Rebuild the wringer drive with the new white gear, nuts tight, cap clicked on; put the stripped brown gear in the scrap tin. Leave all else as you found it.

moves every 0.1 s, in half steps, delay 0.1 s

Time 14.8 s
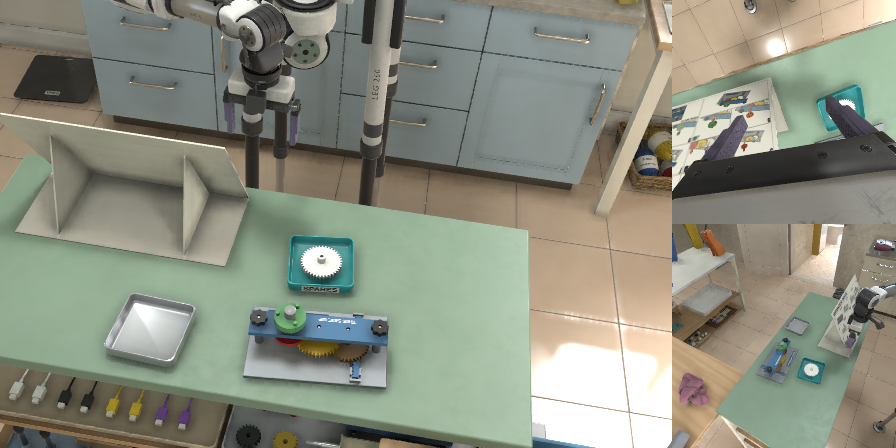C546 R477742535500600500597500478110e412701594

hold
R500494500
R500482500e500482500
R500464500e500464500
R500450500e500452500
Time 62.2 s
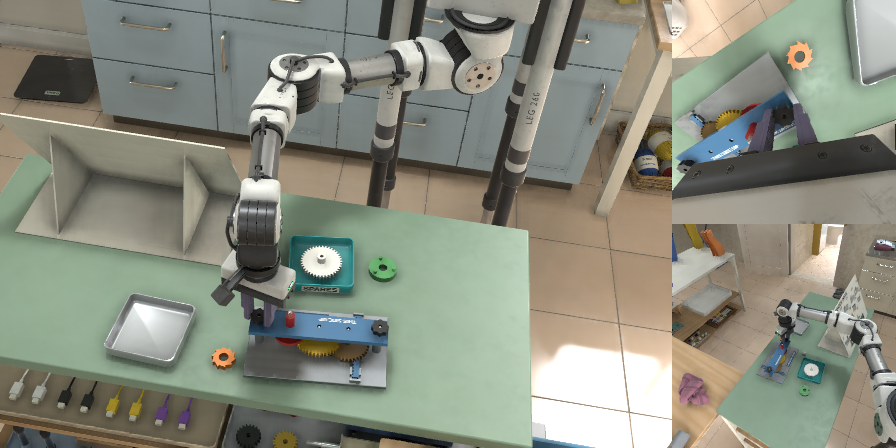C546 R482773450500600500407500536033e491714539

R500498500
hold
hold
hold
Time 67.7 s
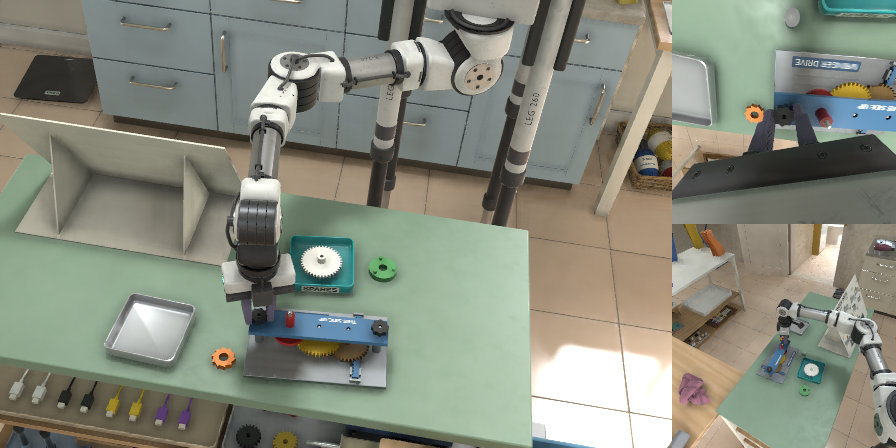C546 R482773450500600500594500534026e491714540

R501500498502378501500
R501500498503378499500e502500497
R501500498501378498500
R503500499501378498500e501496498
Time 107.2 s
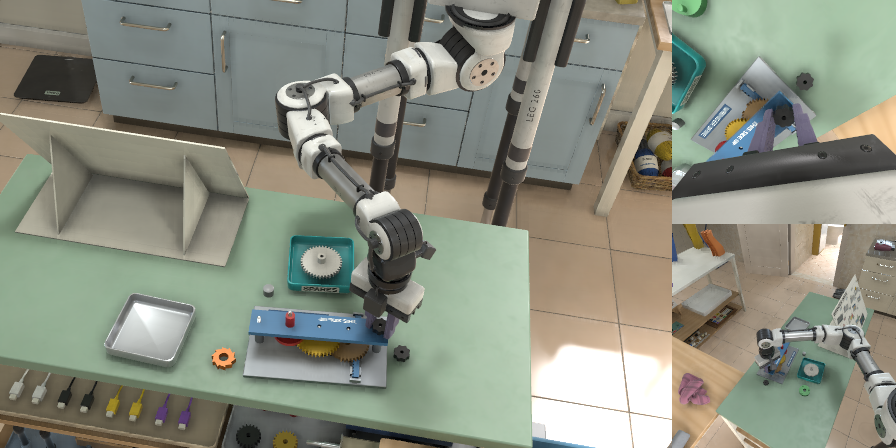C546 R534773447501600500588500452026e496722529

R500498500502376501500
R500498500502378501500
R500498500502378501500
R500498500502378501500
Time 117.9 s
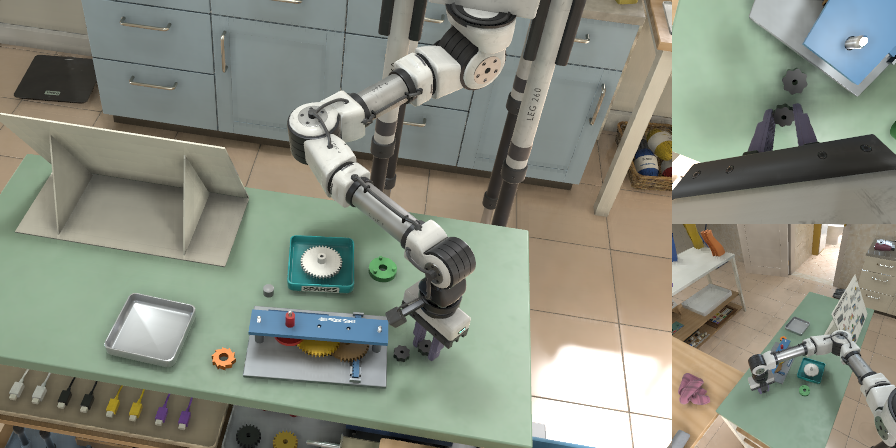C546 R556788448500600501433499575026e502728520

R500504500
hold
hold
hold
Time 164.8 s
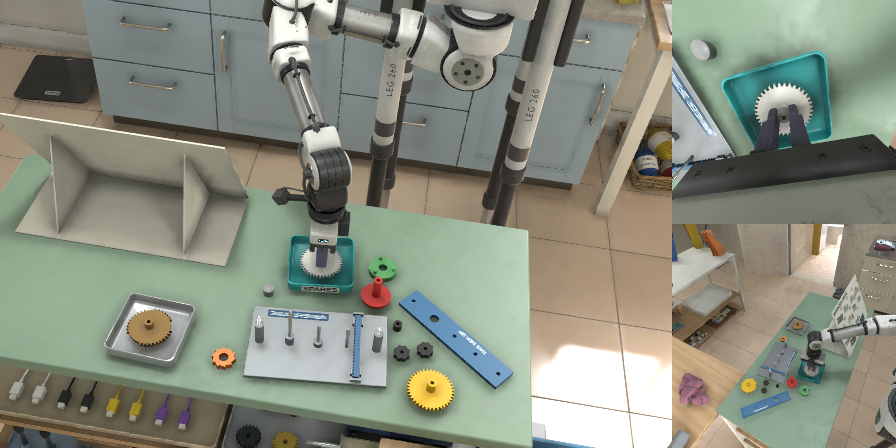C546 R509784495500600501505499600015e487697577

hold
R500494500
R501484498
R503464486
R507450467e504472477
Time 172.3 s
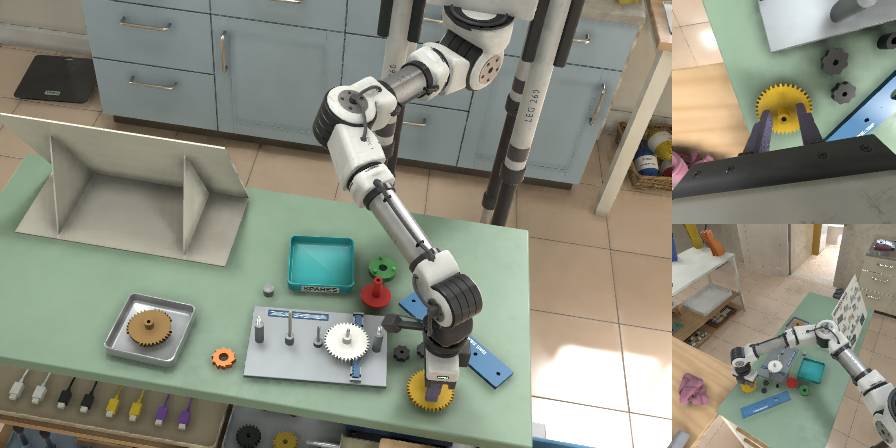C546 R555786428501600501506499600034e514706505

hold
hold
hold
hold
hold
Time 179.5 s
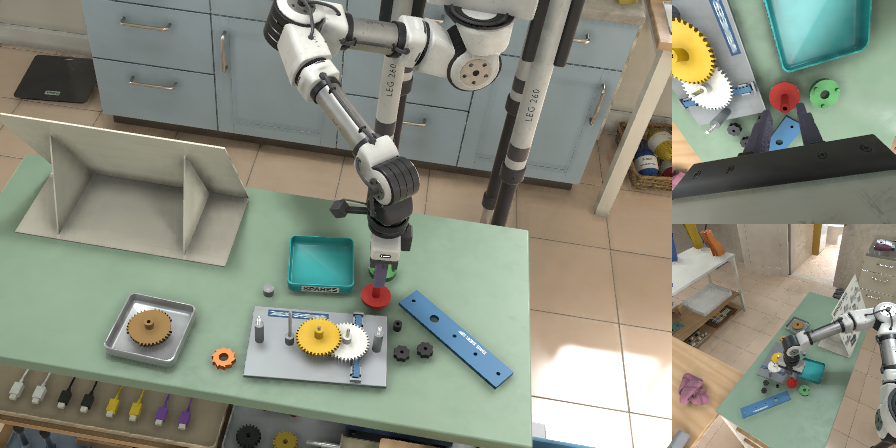C546 R534772477501600501506499600034e490691552

R501516503
R501532503
R501542503e498516492
R498538499
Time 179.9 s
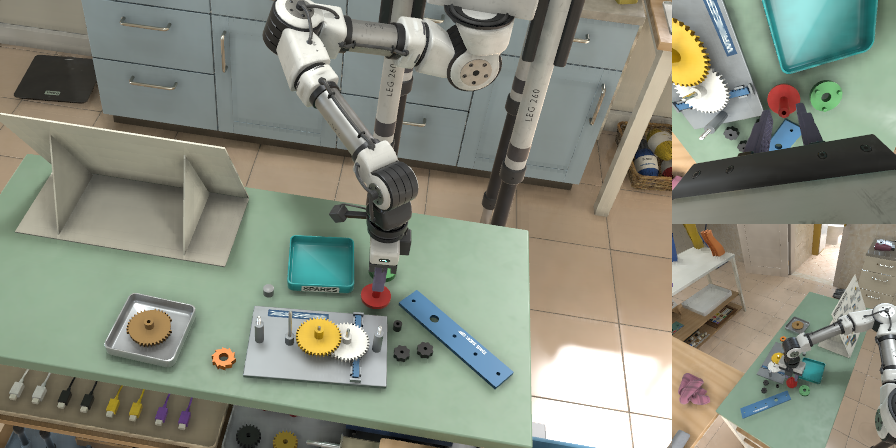C546 R534776477501600501506499600034e490693552

R498528499499500502500
R500516500
hold
hold
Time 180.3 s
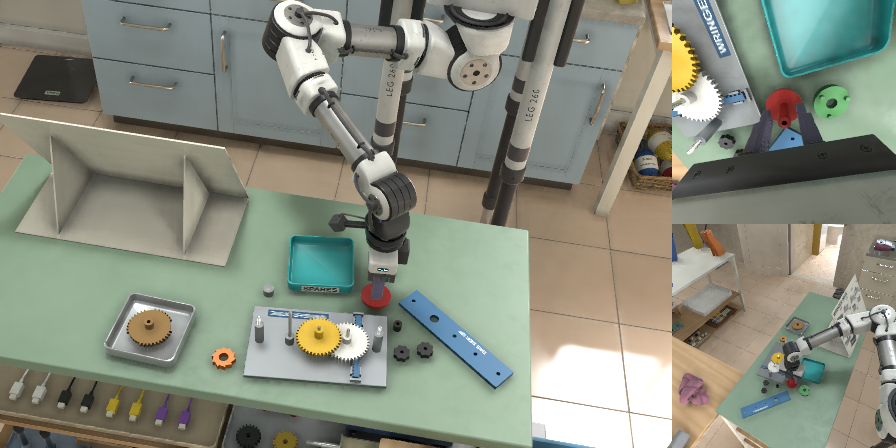C546 R534781477500600501506499600034e489695550

R500500500500500500466
hold
hold
hold
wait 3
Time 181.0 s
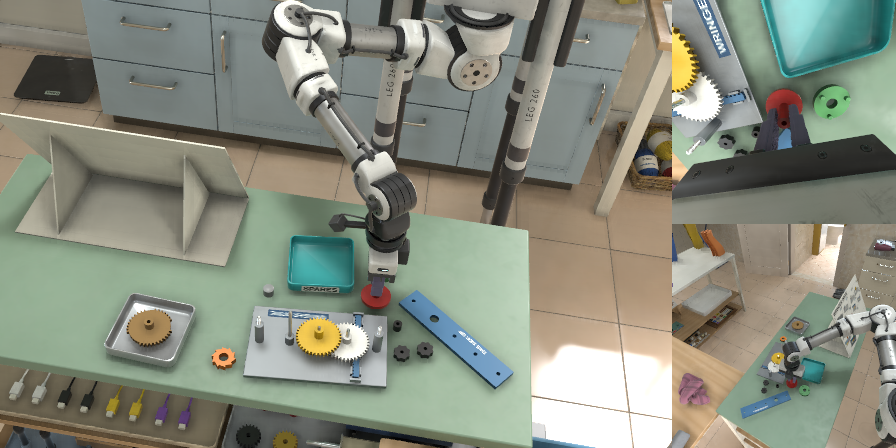C546 R534781477500600501506499600015e489695550

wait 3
R500492500
R498482499
R491456495
R480436486e506470510
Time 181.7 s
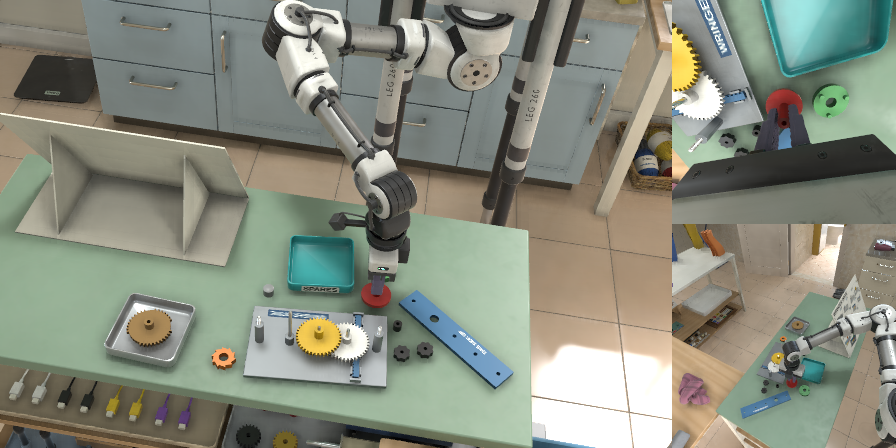C546 R534780477500600501506499600015e489694551

R456430468e507472504
R433440455e506482497
R419446445e504494489
R417446444e505494482
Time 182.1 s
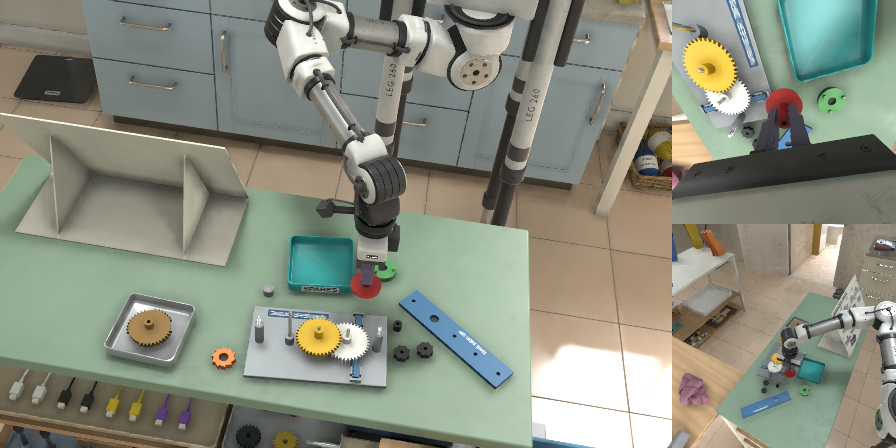C546 R526767471500600501506499600015e491690552

R417446444500498500500e508492474
R417448444e511492469
R416452441e512498463
R420462443e512504459
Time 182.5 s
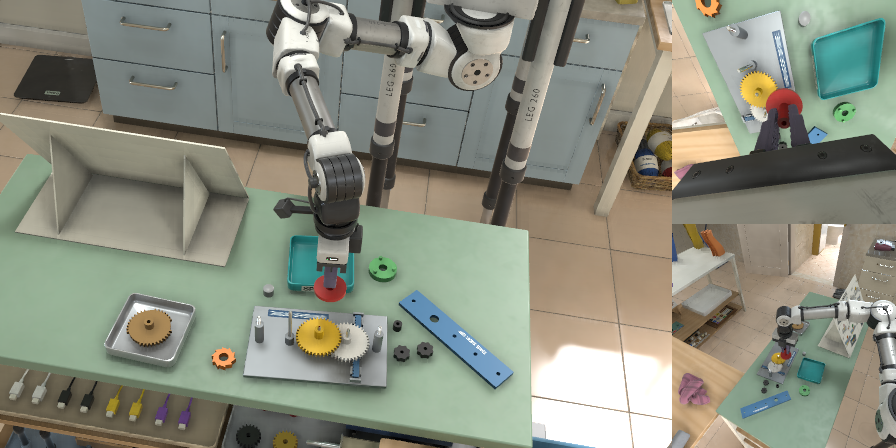C546 R509757460501600501505499600015e492688547

R436486455e509510464
R455510470
R477520484
R491516495
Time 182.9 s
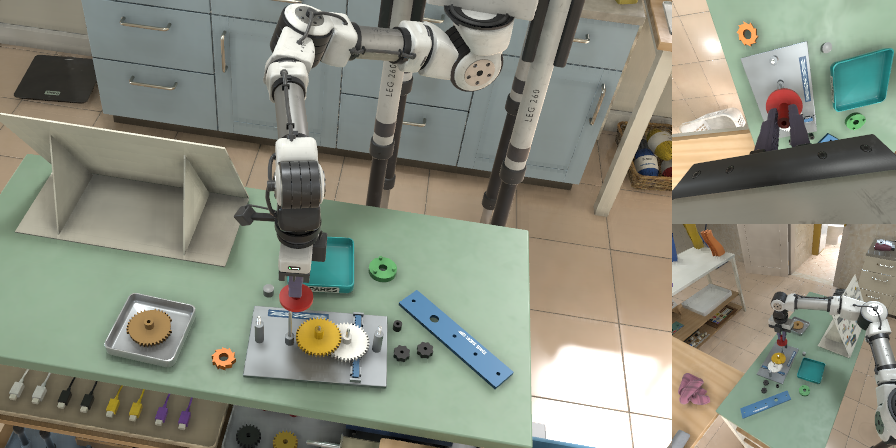C546 R496753450501600501505499600015e494690540

hold
R500504500
R500502500
hold
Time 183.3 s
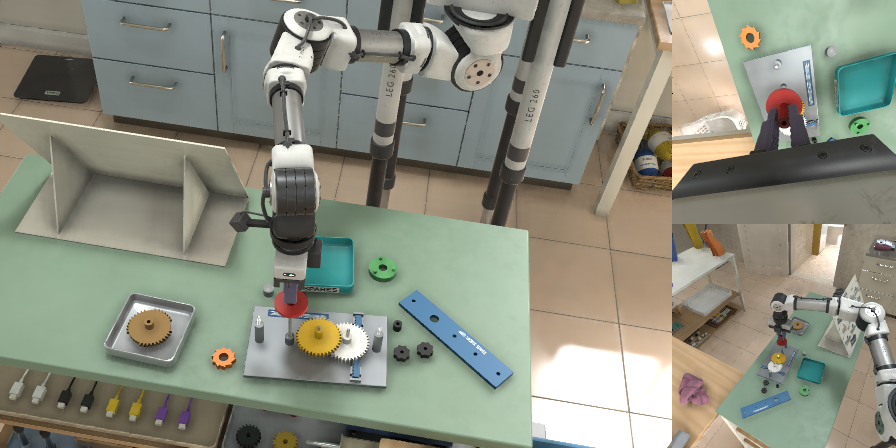C546 R495755450500600501505499600015e494692539

hold
hold
R500502500
R498504499
R498508499
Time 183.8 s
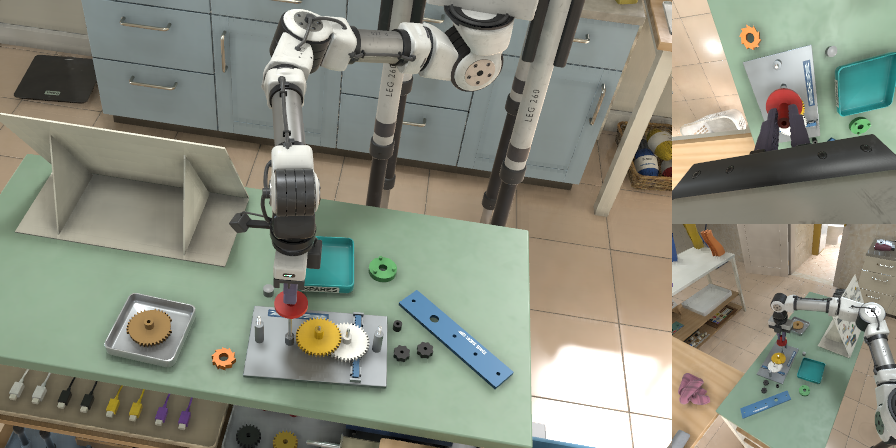C546 R495756450500600501505499600015e494692539

R498510499
R500512500
R500508500
hold
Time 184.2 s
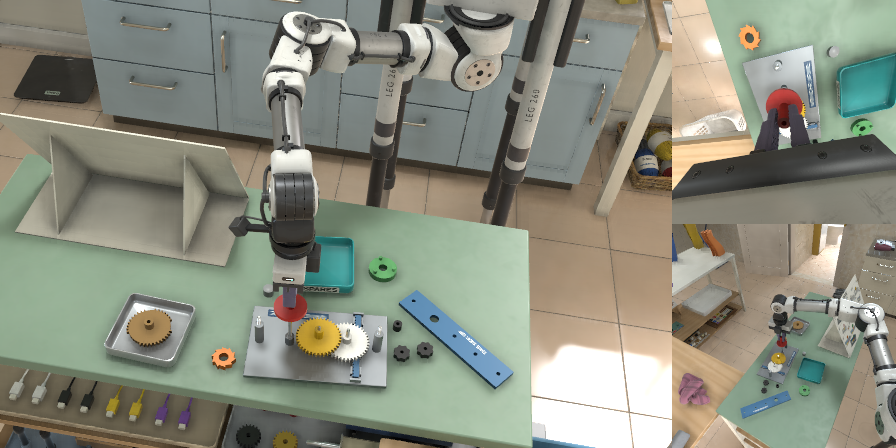C546 R495758449500600501505499600015e493693539

hold
R499518502
R497538501
R498554499e496520500
R498556499
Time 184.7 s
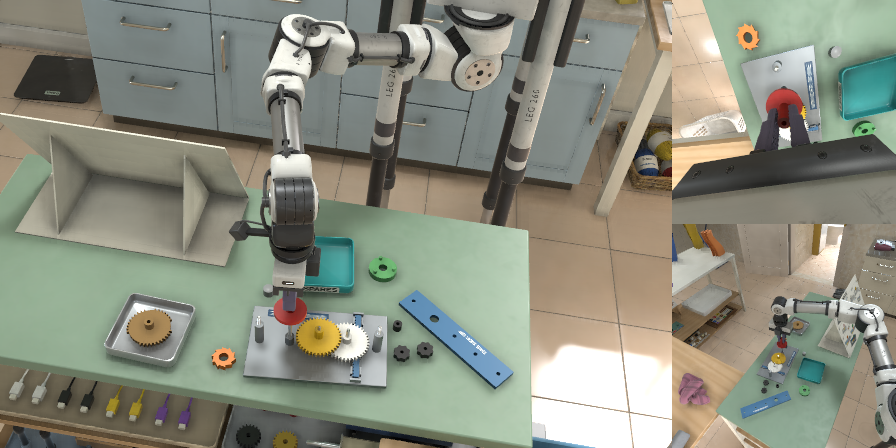C546 R495761450500600501505499600015e493695539

R497554501
R497550501
R497534501
R498518499499500502515
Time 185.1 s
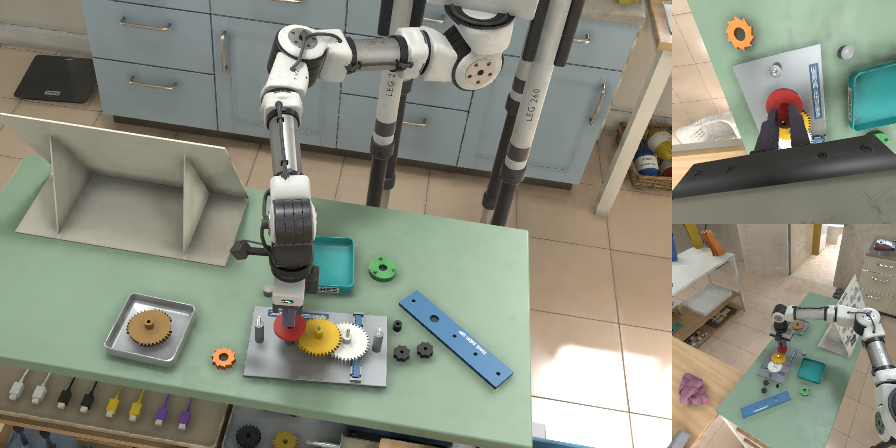C546 R495772450501600501505499600015e492700538

R498506499
hold
R497500501
hold
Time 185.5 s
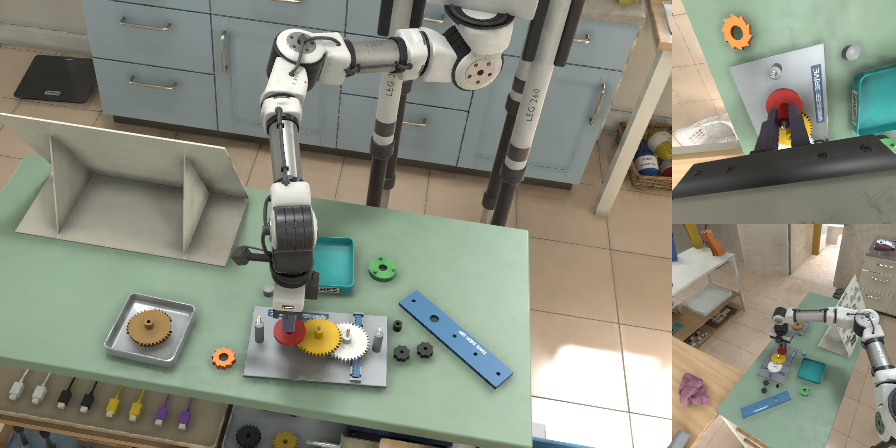C546 R495775450500600501505499600017e492701538

hold
hold
hold
R500468500e503478502
R504440500500500500504e505466503
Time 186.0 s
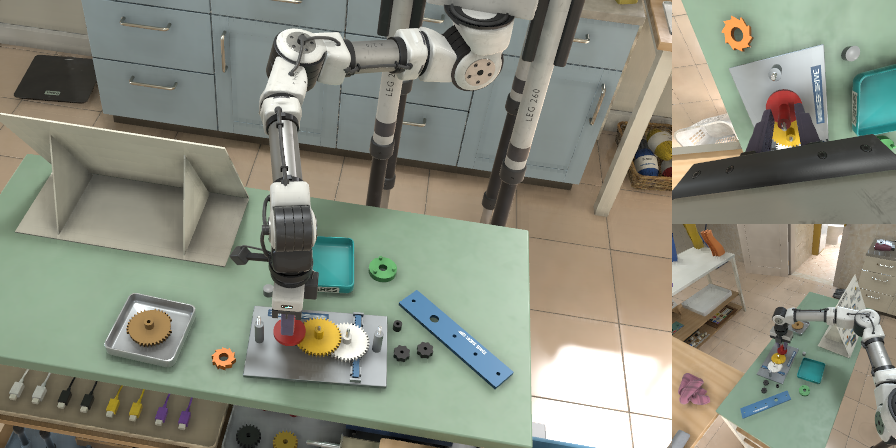C546 R495775450500600501505499600030e492701538

R528438504e505464507
R555464513e502476508
R580494518501500498500e501482510
R595516519e501492503
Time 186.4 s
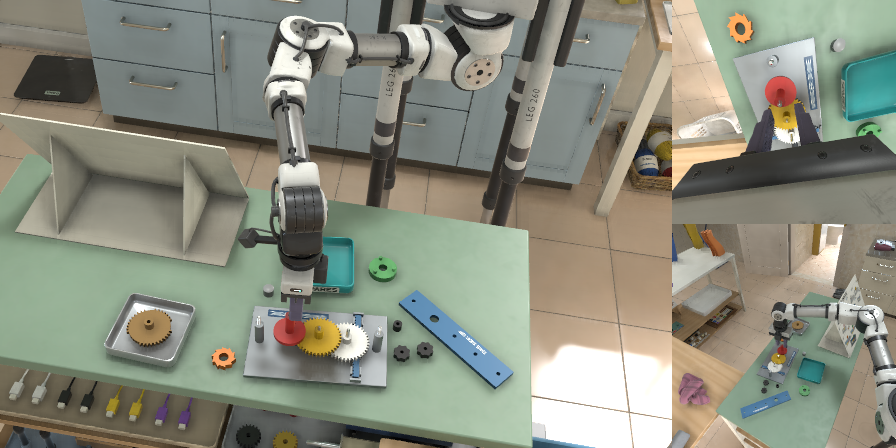C546 R500765451500600501505499600030e492695540

R603530522e501498498
R604532523e502502492
R602532523e505500487
R603532522e506502481
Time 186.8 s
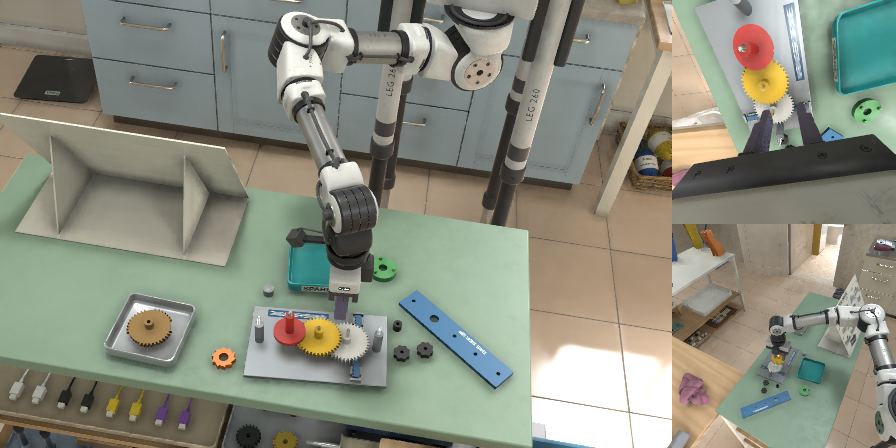C546 R519769455500600501505499600034e493694540

R598536521500502500500e508508474
R592542520e510510471
R567548515
R540546507
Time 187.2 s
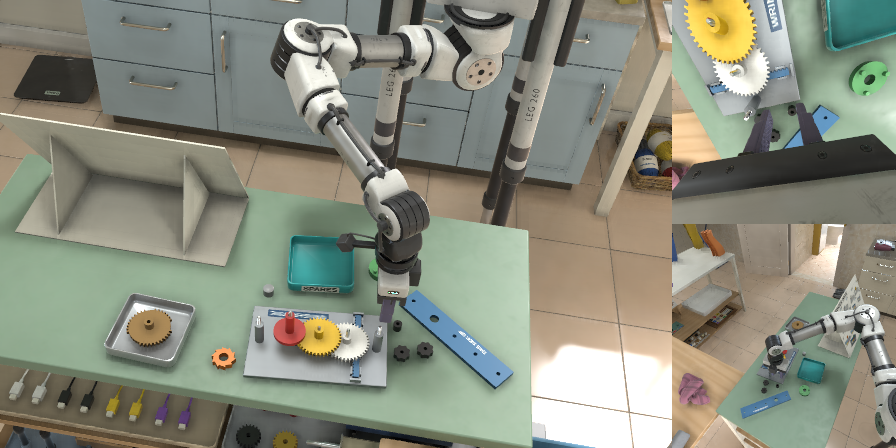C546 R539776460500600501506499600034e494695535

R514534503
R504518500
R500508500
hold
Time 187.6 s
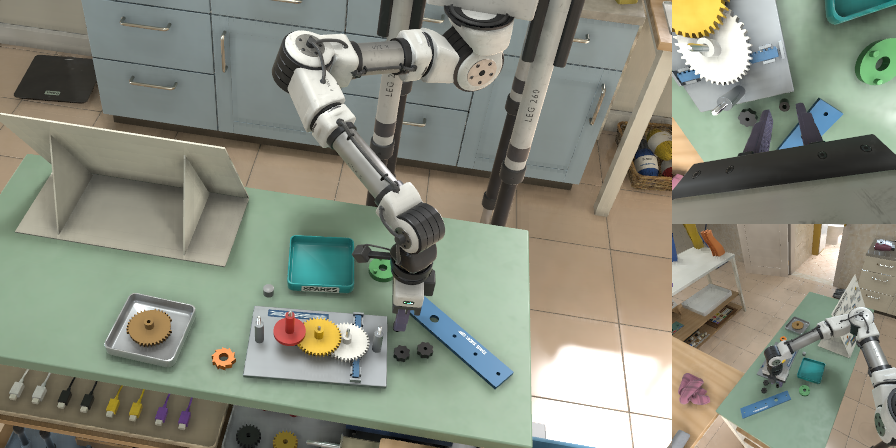C546 R544783461500600501506499600034e495698532

R500502500
hold
hold
R499522502
R496540502e498520496
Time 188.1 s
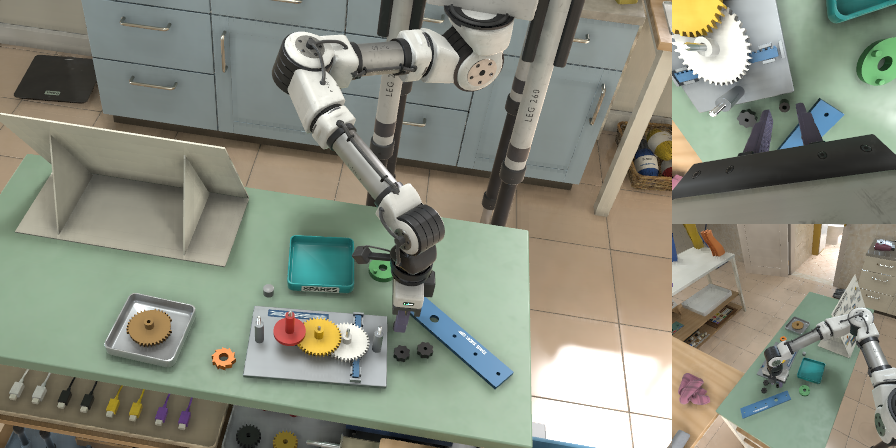C546 R544783461500600501506499600034e495699532

R497540501e498518496
R498520499e499508497
Re501500498
hold
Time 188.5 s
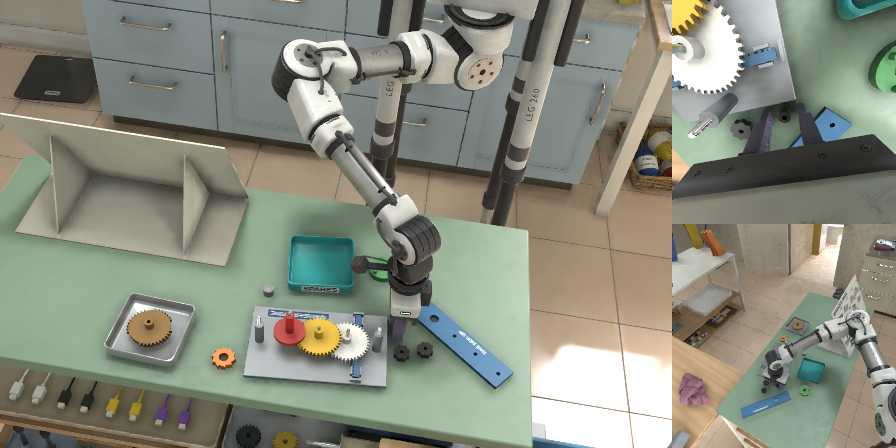C546 R544790461500600501506499600034e495702531

hold
R500500500500500500466
hold
hold
hold
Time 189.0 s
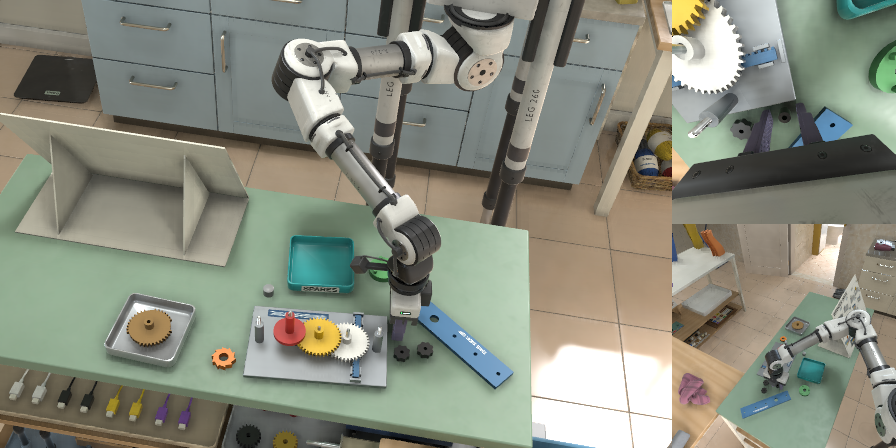C546 R544790461500600501506499600033e495702531

hold
hold
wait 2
R500486500
R498470499
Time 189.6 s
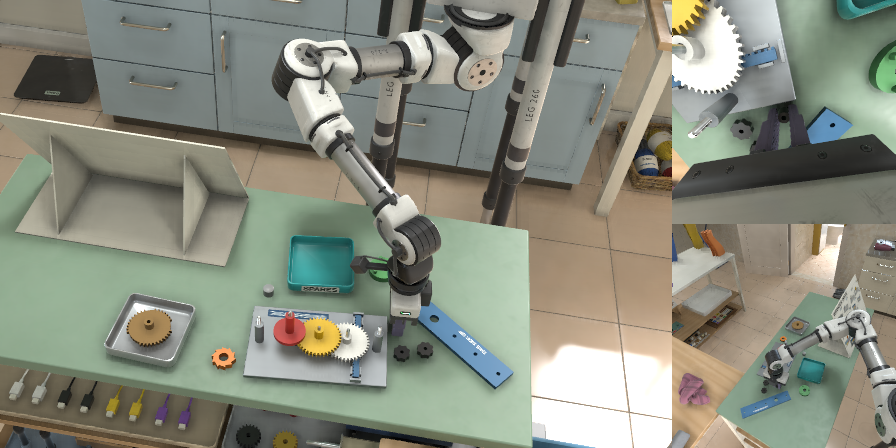C546 R544790461500600501506499600015e495702531

R486442492
R471424486e500464516
R452414475e502460517
R436422466e502468513
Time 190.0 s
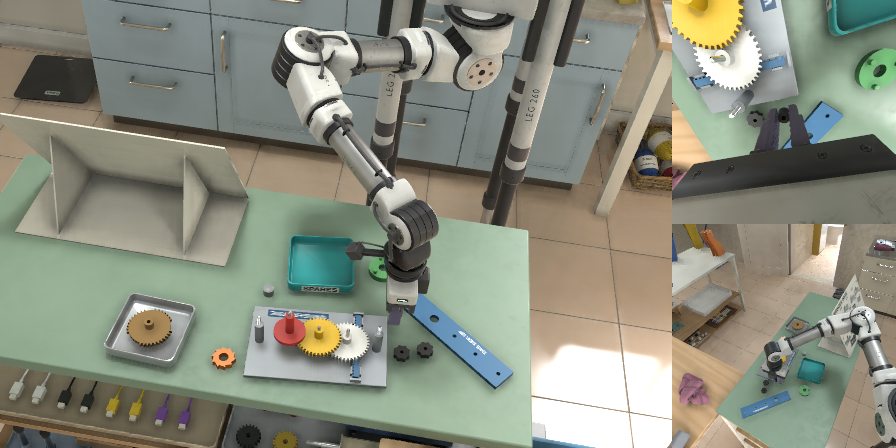C546 R540778459500600501506499600015e495697533

R421444457e502486505
R414470453e501504494
R429502462500498500500e500514491
R455524474
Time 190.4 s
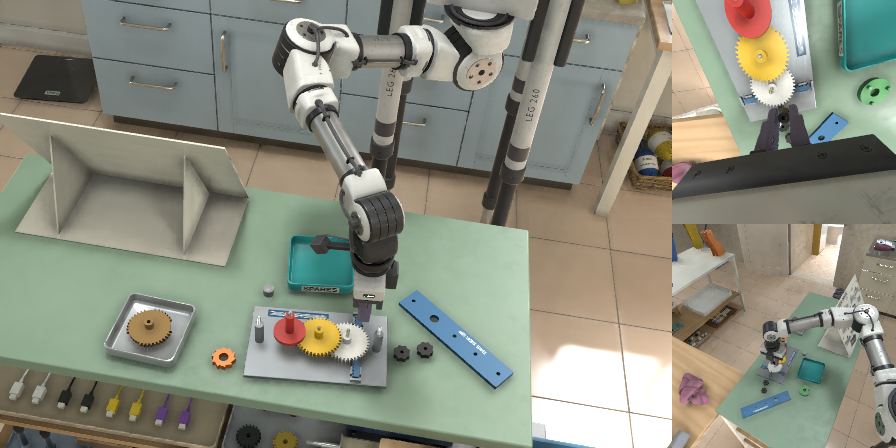C546 R524768451501600501506499600015e495694535

R479528488
R491518495
R498508499
hold
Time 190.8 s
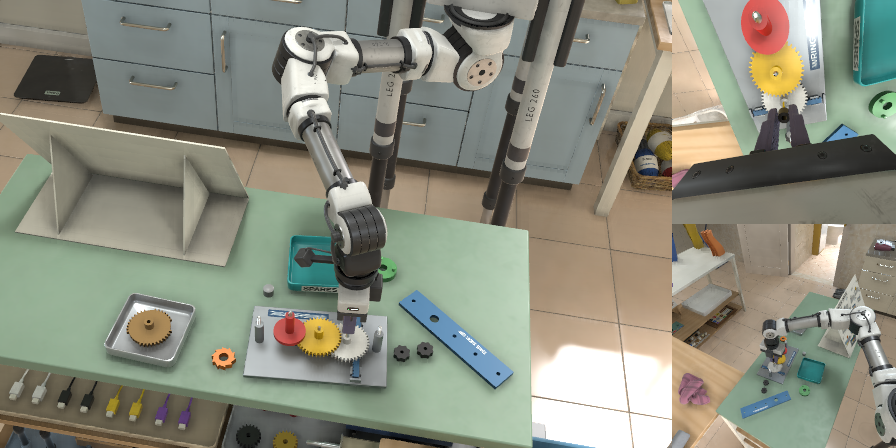C546 R520772448500600501505499600015e495697533

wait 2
R500502500
R499504502
R499508502
R500508500
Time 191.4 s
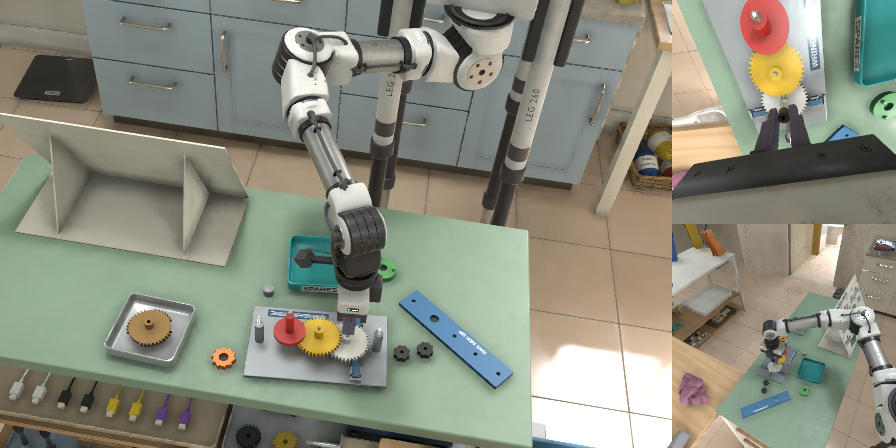C546 R520773448500600501505499600015e495697533

R500508500
R500508500
R500508500
hold
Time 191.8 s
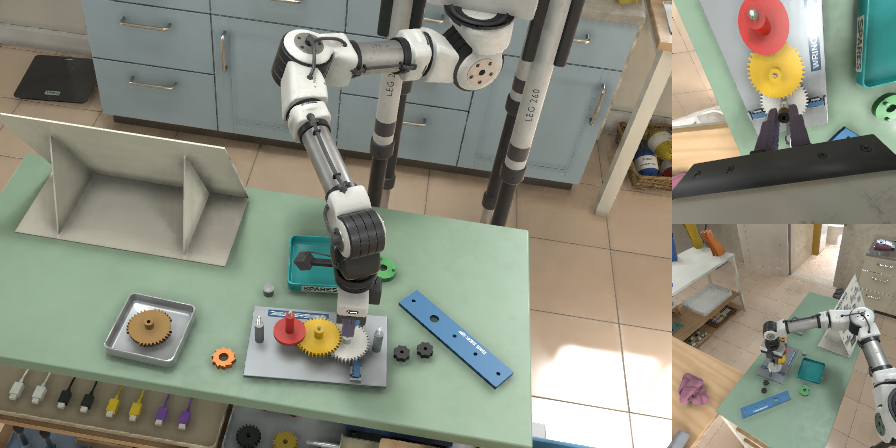C546 R520775448500600501505499600015e495698533

hold
hold
R499514502
R499526502
R500526500
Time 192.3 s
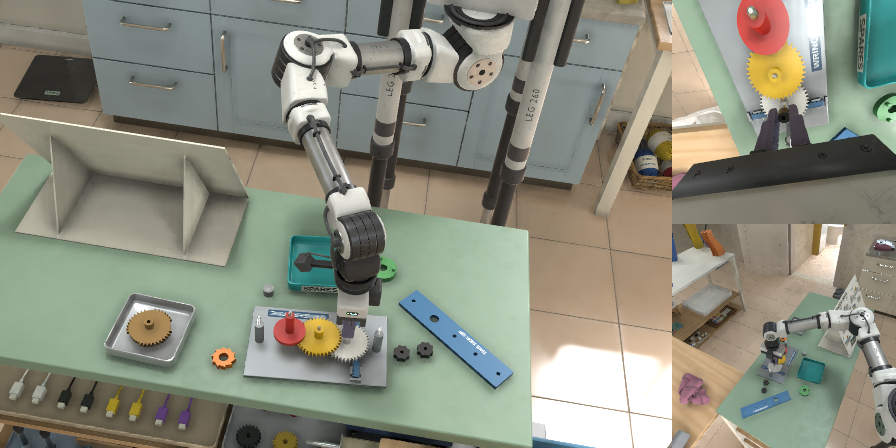C546 R520776448500600501505499600015e495699533

R500516500500500500515
hold
hold
hold
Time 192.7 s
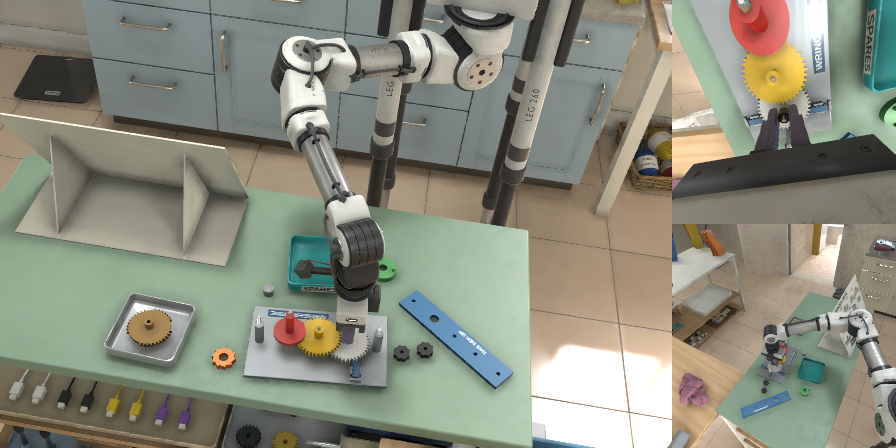C546 R520780449500600501505499600015e494701533

hold
hold
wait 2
R500482500e503486499
R503462502500504500536e504474500
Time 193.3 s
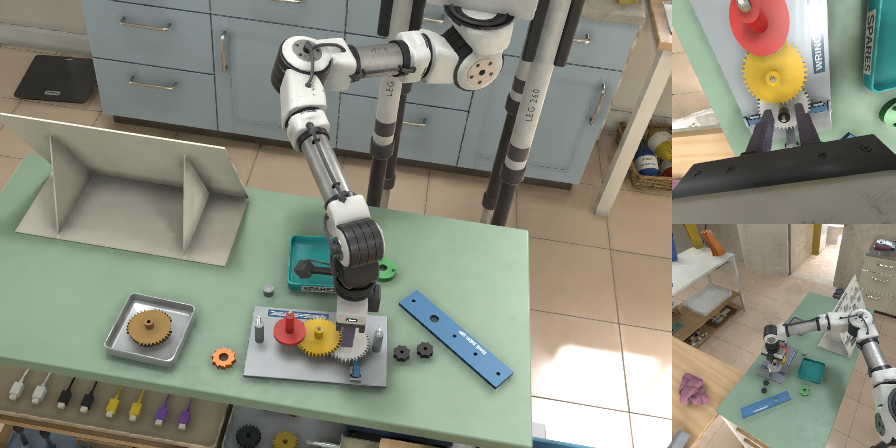C546 R520779449500600501505499600030e494701533

R528446511500516500500e505462507
R558448524500532500500e507458508
R588464536500546500500e509458505
R601484541500556500500e510464499
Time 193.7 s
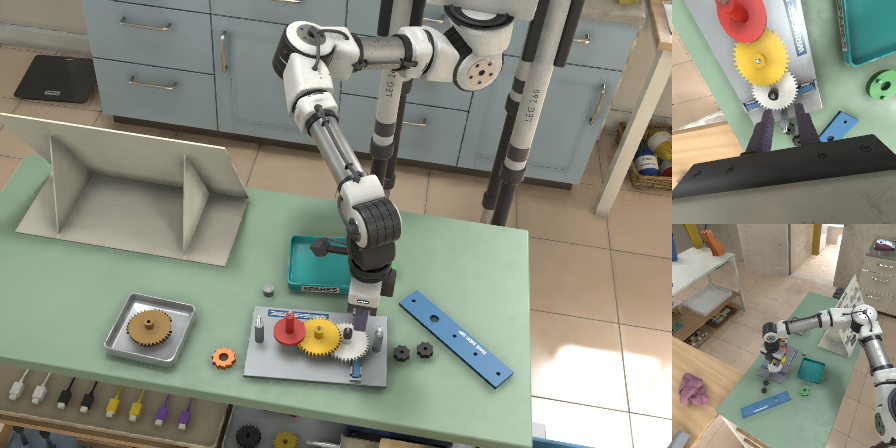C546 R528770452500600500520500598035e495695534

R606510544500558500500e513474489
R604528543500558500500e514486480
R601544541501556498500e517496470
R594554537501554498500
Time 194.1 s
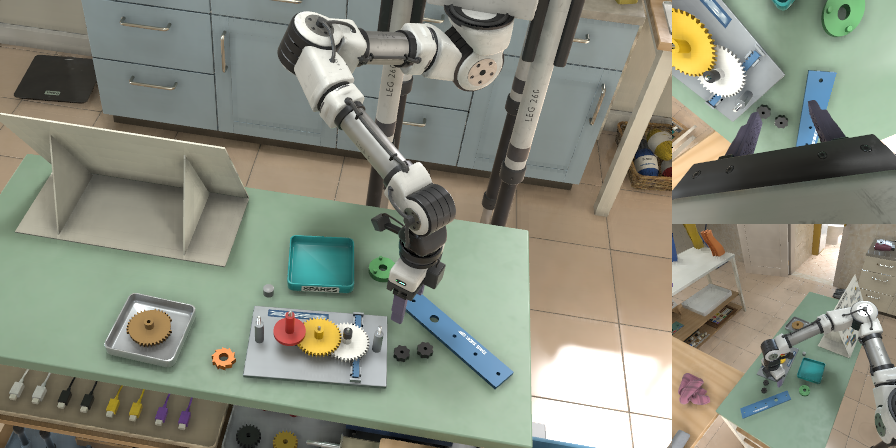C546 R548772461499600501556500583066e498689532

R569558528501540498500
R543554518498524499500
R518538508498512499500
R505522503500504500500
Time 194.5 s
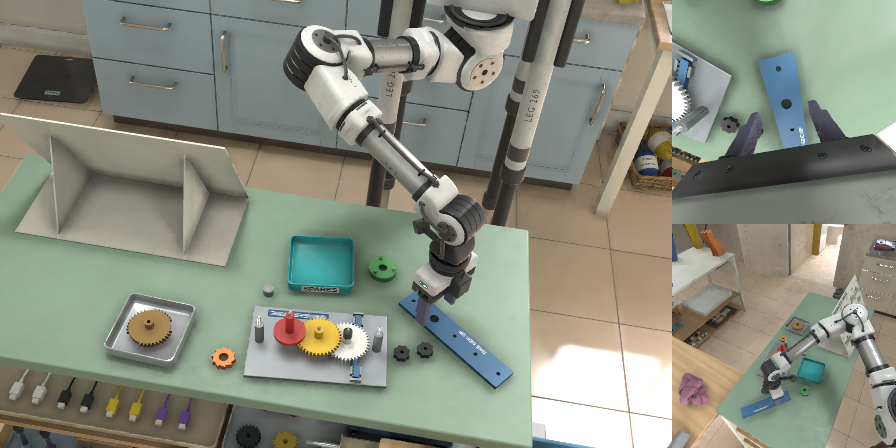C546 R561783466500600501575500567066e500691526

R500508500
hold
hold
R499518502e499504497
R498534503500498500500e499514493
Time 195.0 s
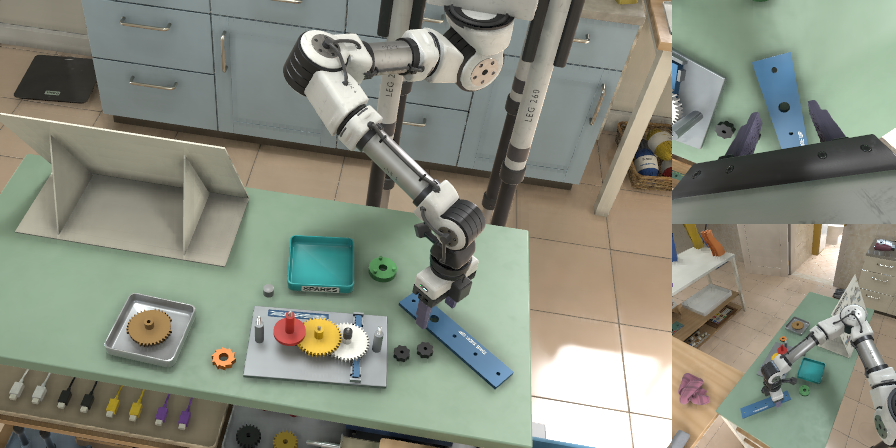C546 R561784466500600501575499566066e501693525

R499534502e498514495
R500518500
hold
R500502500500500500460
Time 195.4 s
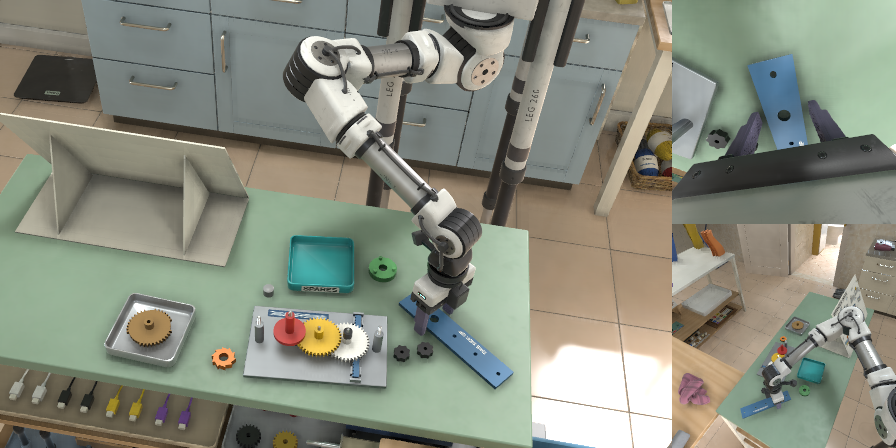C546 R561790467500600501575499567066e501695523

R500502500500500500460
R500502500500500500460
R498502499500500500460
R498502499500500500460
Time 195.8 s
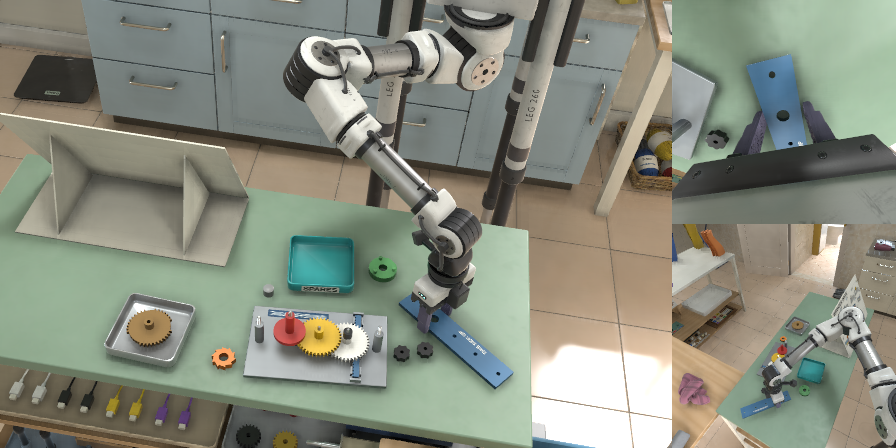C546 R561790467500600501575499567048e501695523

R498502499500500500490
R500502500500500500490
R500502500500500500490
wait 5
R500494500
R496484500
R478462494500492500500
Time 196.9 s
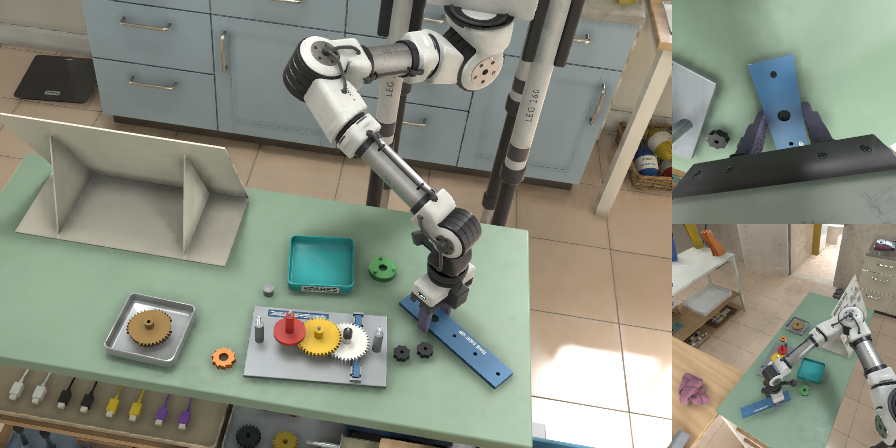C546 R561789467501600501575499567048e500695524

R455442490500484500500
R428432482500476500500e482472547
R406436479500468500500e482474552
R396440476500464500500e483480550
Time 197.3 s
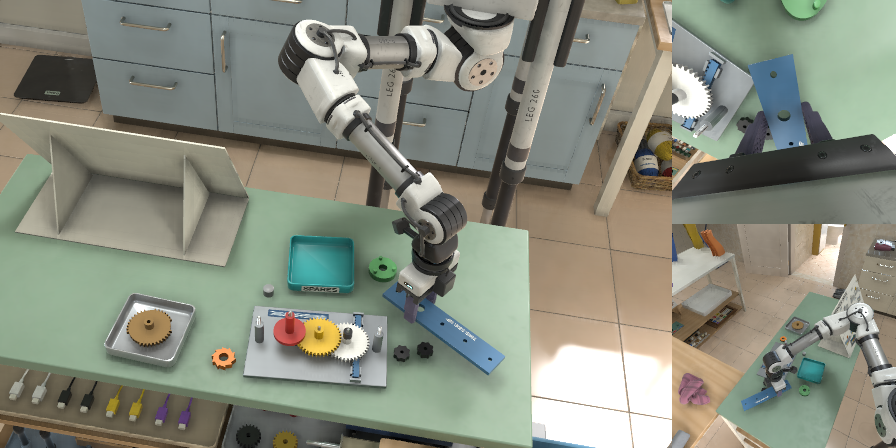C546 R550778464501600501566499575048e498691530

R395442475500464500500e484490544
R393448474500464500500e486496536
R389456473500462500500e488506525
R389462473500462500500e490510517
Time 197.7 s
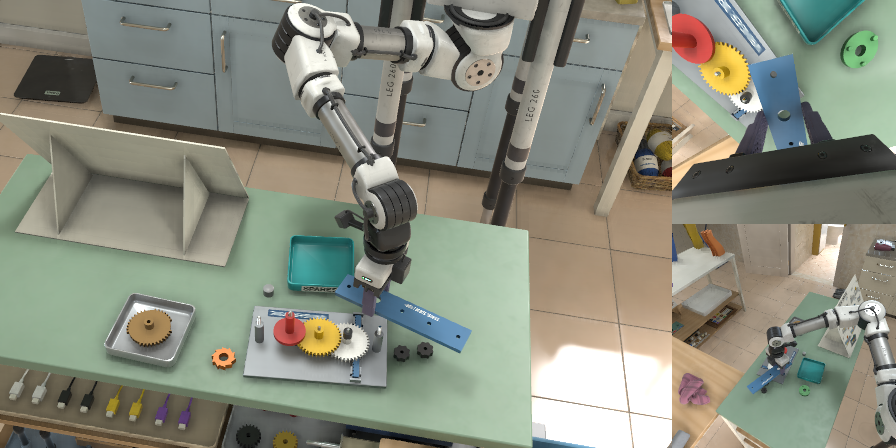C546 R529767458501600501544499590048e495689538

R387466472499460502500e493508512
R385468472499460502500e496510502
R389476473500462500500e498516496
R411498479500470500500e498520492
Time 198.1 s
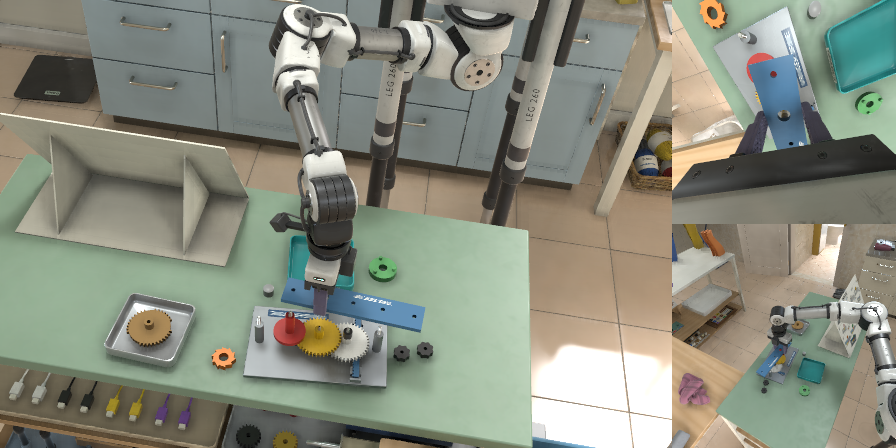C546 R506761452501600501518499598048e493691541

R440518484499478502500
R472522493
R490514497
R500506500
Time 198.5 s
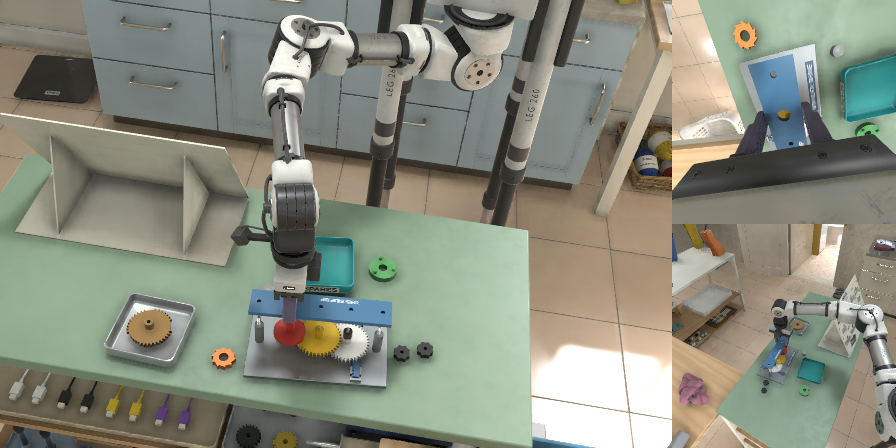C546 R495764450500600501506499600048e493695539

hold
hold
R500500500
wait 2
R500500500
R498504499
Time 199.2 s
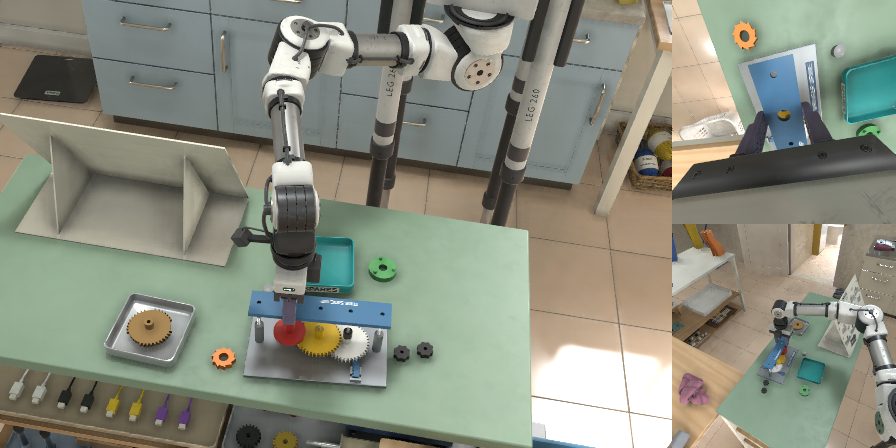C546 R495764450500600501506499600048e493695539

R498508499
R500510500
R500510500
R500510500
